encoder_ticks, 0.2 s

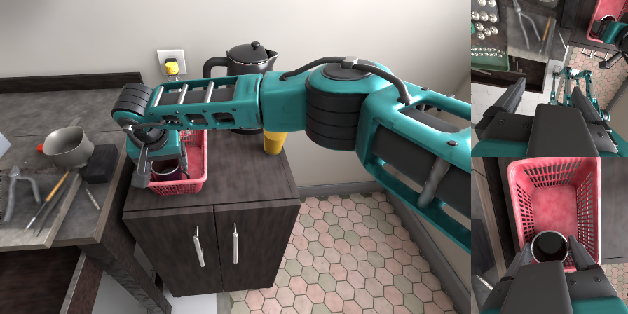R joints 81 -10 -100 61 -110 73 -108, 510 119 71, 29 2 -96, 7 -100 0, 74. L joints -21 118 36 121 118 -87 44, 344 299 300, 0 0 -100, 0 -100 0, 94. Torso joints 132. Camera 120 -7 487, 69 -6 -72, -9 -100 0
2974,1932,906,2740,798,2874,824,74,1811,3387,2456,3425,3394,1060,2546,94,132

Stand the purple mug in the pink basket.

2974,1932,907,2741,798,2874,824,80,1811,3387,2457,3425,3394,1059,2546,94,132
